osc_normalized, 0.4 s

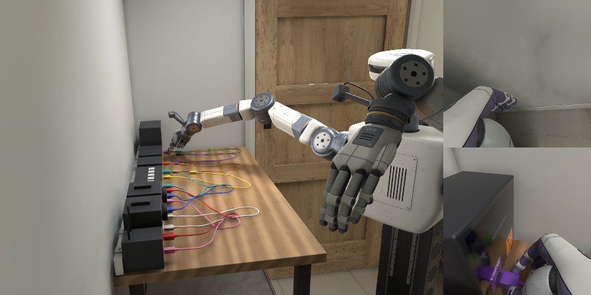R 239 -979 41, 48 -31 -82, -56 -83 -1, 7, tips 14 31 124, 16 60 125, 7 45 62, -10 43 55, -22 42 51. L 601 171 278, 0 0 -100, -100 0 0, 96, tips 15 12 123, 21 -106 124, 4 -106 125, -13 -107 122, -28 -104 102. Base. Camera 1104 463 551, -61 -74 -29, -77 64 -2

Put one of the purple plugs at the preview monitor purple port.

[0.031, -0.004, -0.004, 0.000, 0.000, 0.000, 1.00, 0.000, 0.000, 0.000, 0.000, 0.000, 0.000, 0.000, 0.000, 0.000, 0.000, 0.000, 0.000, 0.000, 0.000, 0.000, 0.000, 0.000, 0.000, 0.000, 0.000, 0.000, -1.00, 0.000, 0.000, 0.000, 0.000, 0.000, 0.000, 0.000, 0.000, 0.000, 0.000, 0.000, 0.000, 0.000, 0.000, 0.000, 0.000, 0.000, 0.000]
